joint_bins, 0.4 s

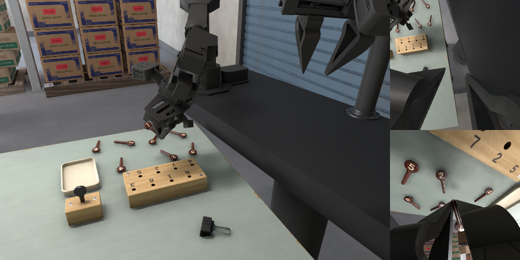R joints 56 40 69 -23 87 120, 387 -120 75, 19 -42 -89, 87 50 -5, 6. L joints 50 -7 96 16 81 106, 250 161 274, -10 -30 -95, -84 53 -8, 33. Camera 602 426 381, -43 -78 -45, -87 49 -1

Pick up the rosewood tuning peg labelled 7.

150 128 137 96 151 119 0 128 128 128 128 128 128 128
